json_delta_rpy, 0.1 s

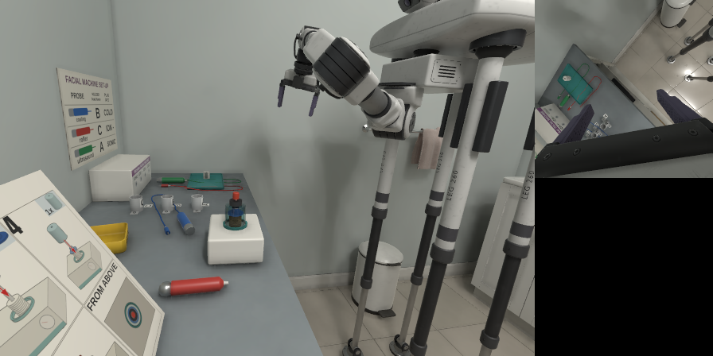R 484 -215 367, 3 -32 -95, -81 55 -21, 110. Base. Camera 791 715 367, -22 -94 -26, -98 21 5

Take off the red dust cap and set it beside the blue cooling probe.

{"arm": {"position": {"x": 11.7, "y": 15.7, "z": -6.9}, "rotation": {"roll": -1.2, "pitch": 0.4, "yaw": 7.3}}}
